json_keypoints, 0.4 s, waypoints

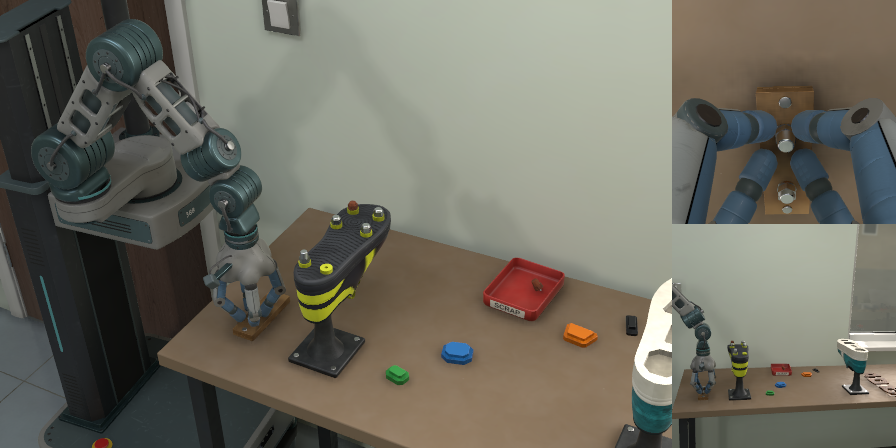R 393 -175 40, 0 0 -100, -62 78 0, 22, tips 0 -21 157, 21 0 157, 0 21 157, -21 0 157. Base. Camera 1162 -1353 1157, -37 74 -56, 91 41 -5
{"arm": {"points": [393.4, -175.3, 159.9, 406.6, -191.6, 39.8, 380.3, -158.3, 39.9], "thumb": [0.0, -20.8, 157.3], "index": [21.1, 0.0, 157.3], "middle": [0.0, 20.7, 157.4], "ring": [-20.9, 0.0, 157.3]}, "base": [0.0, 0.0, 0.000]}

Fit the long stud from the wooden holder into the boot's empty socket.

{"arm": {"points": [392.9, -174.6, 146.9, 406.1, -191.0, 26.9, 379.6, -157.5, 27.0], "thumb": [0.0, -21.0, 157.4], "index": [21.3, 0.0, 156.9], "middle": [0.0, 20.9, 157.1], "ring": [-21.1, 0.0, 156.9]}, "base": [0.1, 0.0, 0.000]}
